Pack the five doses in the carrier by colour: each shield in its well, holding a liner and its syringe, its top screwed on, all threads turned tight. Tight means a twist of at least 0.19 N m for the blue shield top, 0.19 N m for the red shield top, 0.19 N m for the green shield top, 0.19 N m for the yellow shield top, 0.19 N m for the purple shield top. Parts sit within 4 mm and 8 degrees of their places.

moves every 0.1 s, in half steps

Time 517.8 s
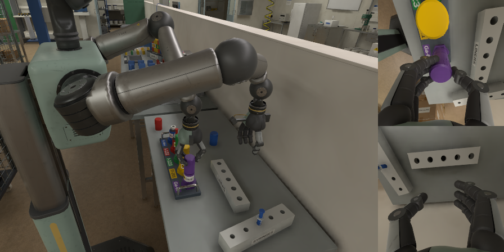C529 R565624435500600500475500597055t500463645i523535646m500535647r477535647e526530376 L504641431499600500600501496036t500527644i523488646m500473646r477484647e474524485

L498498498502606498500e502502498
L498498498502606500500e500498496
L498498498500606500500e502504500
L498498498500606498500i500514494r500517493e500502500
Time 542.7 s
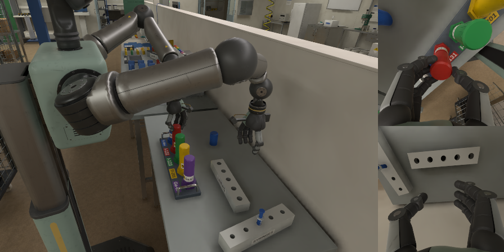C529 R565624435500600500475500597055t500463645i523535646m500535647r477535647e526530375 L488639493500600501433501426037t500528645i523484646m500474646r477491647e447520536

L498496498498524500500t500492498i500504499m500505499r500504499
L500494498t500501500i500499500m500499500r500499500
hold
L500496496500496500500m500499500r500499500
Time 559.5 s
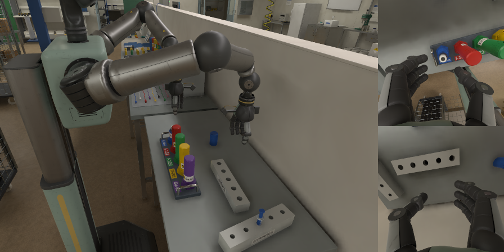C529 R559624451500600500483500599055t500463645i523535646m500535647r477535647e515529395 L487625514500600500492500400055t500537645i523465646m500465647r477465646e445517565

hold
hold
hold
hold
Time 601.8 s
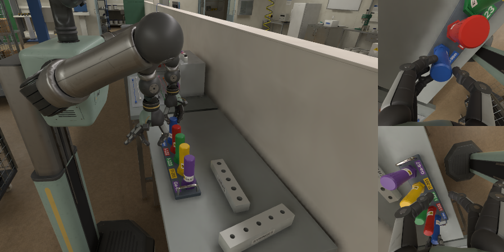C529 R470624437500600500400500501029t500476645i523601631m500523647r477603629e486518374 L483640513500600500432500426048t500534644i523483647m500468646r477478647e456532572

L496498500500416500500i500479497m500491500r500483499
L496498500500406500500t500505500i500484499m500495500r500489500
L498500500498402500500m500499500e498508504
L500498500498400498500t500498500i500502501m500502500r500502500
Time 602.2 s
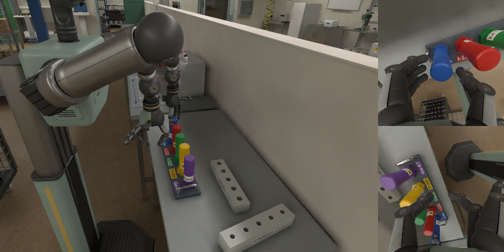C529 R470624437500600500400500501029t500476645i523601631m500523647r477603629e486519374 L483640514500600500495500400061t500541644i523465646m500462646r477465646e456533573

L498498500500400498500t500495500i500504501m500505500r500504500
L496498498500400500500m500505500r500504500
L498500498500400500500t500495500i500505500m500505500r500504500e504508500
L500498500500400500500t500495500i500505500m500505500r500504500
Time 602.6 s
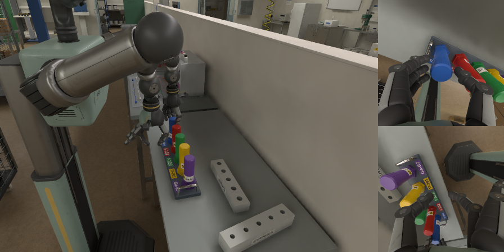C529 R470624437500600500400500501029t500476645i523601631m500523647r477603629e486518374 L483640514500600500565500424051t500536644i523471646m500467646r477469646e456535574

L498498500500400500500i500505500m500505500r500504500
L498498498498402500500t500495500i500505500m500505500r500504500e498506504
L498498498500410500500i500505500m500505500r500504500
L498498498500422500500t500496500i500505500m500505500r500504500
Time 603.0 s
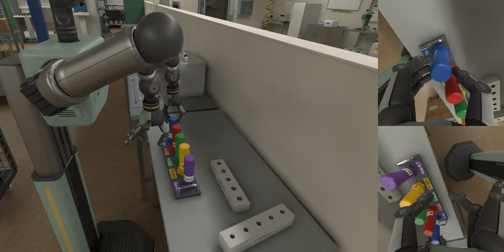C529 R470624437500600500400500501029t500476645i523601631m500523647r477603629e486518374 L483640514500600500599500483042t500531645i523477646m500472647r477474646e456537575

L498498498500442498500t500496500i500505500m500499500r500504500
L498498498500464498500t500496500i500505500r500504500
L498500498500482500500t500501500i500505500r500504500
L498502498i500505500r500504500
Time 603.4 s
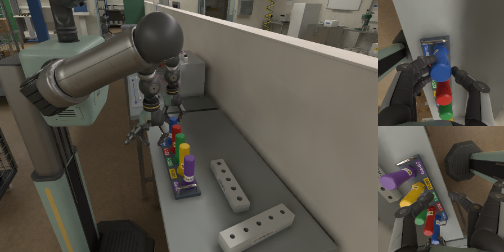C529 R470624437500600500400500501029t500476645i523601631m500523647r477603629e486518374 L483640514500600500600500507042t500530645i523483646m500470647r477479646e455538575

Li500505500r500504500
Li500505500r500504500
Li500505500r500499500
Li500505500
Li500506500
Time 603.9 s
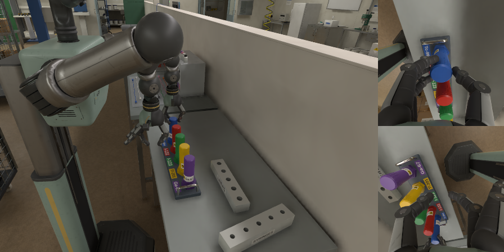C529 R470624437500600500400500501029t500476645i523601631m500523647r477603629e486518374 L483641514500600500600500507043t500531645i523487647m500470647r477480646e456538575

Li500506499
Li500507499
Lt500495499i500505497m500503499r500502499
Lt500483495i500511495m500510498r500509498
Lt500472489i500516492m500515496r500514495
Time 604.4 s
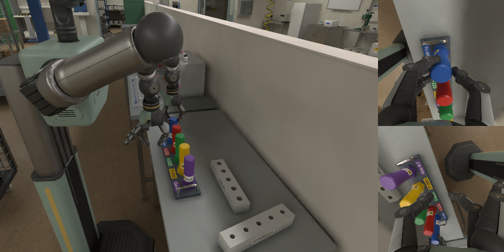C529 R470624437500600500400500501029t500476645i523601631m500523647r477603629e486519374 L483641514500600500600500507039t500529644i523490647m500472646r477480646e456538575

L500498498500502500500r500514496
L498496498500512500500t500481494i500513495m500511498r500509497
L498496498500526500500e502492496
L498498498500546498500
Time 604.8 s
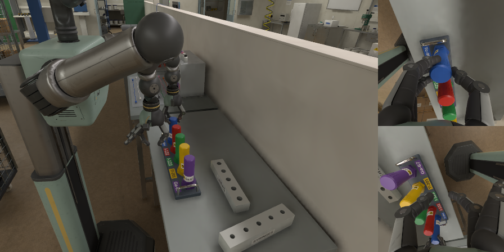C529 R470624437500600500400500501029t500476645i523601631m500523647r477603629e486518374 L483641514500600500600500501037t500527644i523491647m500473646r477481646e456538575

L498498498502564498500m500511497
L500498498502582500500
L500498498502592500500e503490494
L498498498500598500500
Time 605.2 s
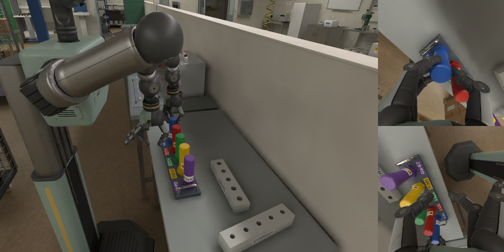C529 R470624437500600500400500501029t500476645i523601631m500523647r477603629e486519374 L483641514500600500583500444037t500528644i523491647m500473646r477482646e456536574

L498498498500600500500
L498498498500598500500e502488496
L498498498502596500500t500479493i500512494m500511497r500510497
L498498500502588500500t500476491i500514493m500513496r500511496
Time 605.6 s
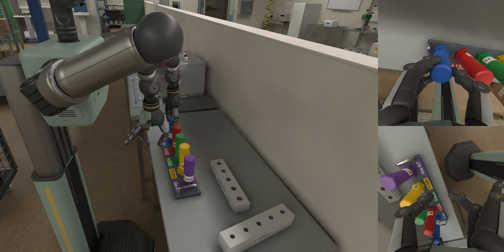C529 R470624437500600500400500501029t500476645i523601631m500523647r477603629e486518374 L483641514500600500525500403037t500528644i523491647m500473646r477482646e456534573

L498496500500576500500t500473489i500515492m500514496r500512496
L498498500500558500500t500471488i500514493m500516495
L496498500500540500500i500506498r500513495
L496498500500524500500m500515496
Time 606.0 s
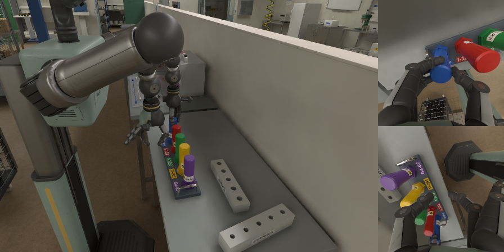C529 R470624437500600500400500501029t500476645i523601631m500523647r477603629e486518374 L483641513500600500483500401037t500528644i523497644m500474646r477482646e457534573

hold
hold
Lt500478492i500504498m500512497r500510496
L498500502t500492498i500502499m500504499r500503499
Lt500501500i500499500m500499500r500499500
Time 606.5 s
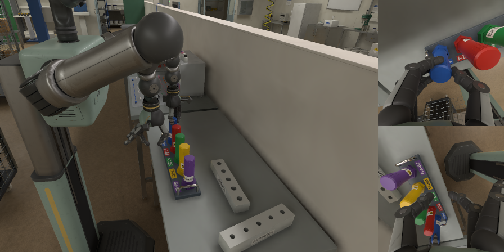C529 R470624437500600500400500501029t500476645i523601631m500523647r477603629e486518374 L483641513500600500480500402038t500528644i523497644m500473646r477483646e457534573

L498498502
L496488502i500499500m500499500r500499500
L496470500t500499500
L496444500t500500499i500497500m500498500r500499499e484466499
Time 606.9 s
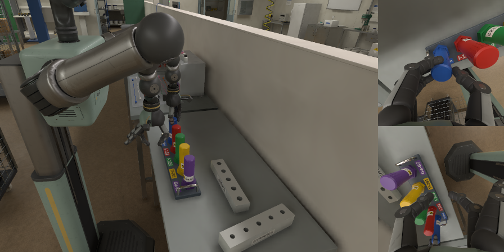C529 R470624437500600500400500501029t500476645i523601631m500523647r477603629e486519374 L484639514500600500478500402042t500531644i523495645m500472646r477480646e456533574

L494424499t500504499i500491500m500494500r500493499
L494418499t500509500i500483501m500491500r500486500
L498422496t500512501i500479502m500488501r500485501
L500440498t500513501i500477502m500488501r500486501
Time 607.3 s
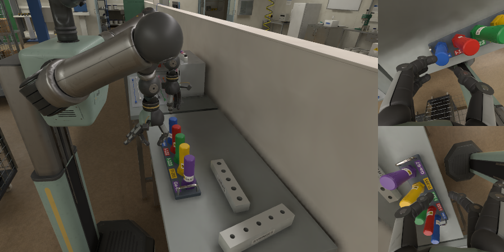C529 R470624437500600500400500501029t500476645i523601631m500523647r477603629e486518374 L483622514500600500478500402057t500538644i523480646m500463646r477468646e449524575

L500460498t500513501i500476501m500488500r500487501
L500480498t500513500i500479500m500488499r500488500
L498492498t500509500m500492500
Lt500504500m500497500
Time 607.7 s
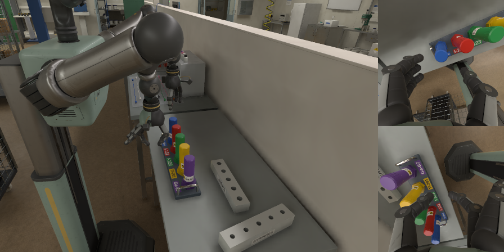C529 R470624437500600500400500501029t500476645i523601631m500523647r477603629e486519374 L483617514500600500478500402085t500552645i523455647m500449647r477454647e448522575

Li500497500
Lt500499500m500502500
Lt500498500m500503500r500499500
Lt500497500
L500500500t500498500
hold
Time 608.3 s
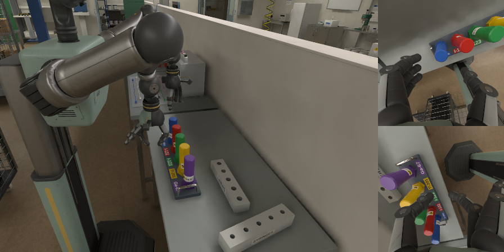C529 R470624437500600500400500501029t500476645i523601631m500523647r477603629e486519374 L483617514500600500478500402082t500550645i523453647m500451647r477452646e448522575

L498500498
hold
hold
hold
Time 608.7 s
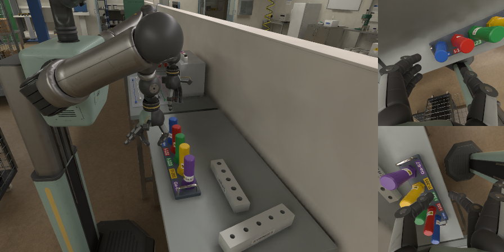C529 R470624437500600500400500501029t500476645i523601631m500523647r477603629e486519374 L483617514500600500478500402081t500550645i523453647m500451647r477452646e448522575

hold
hold
hold
hold
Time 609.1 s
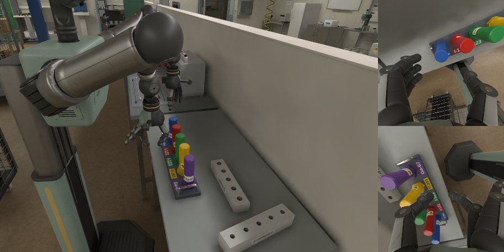C529 R470624437500600500400500501029t500476645i523601631m500523647r477603629e486519374 L483617514500600500478500402081t500550645i523453647m500451647r477452646e448522575

done
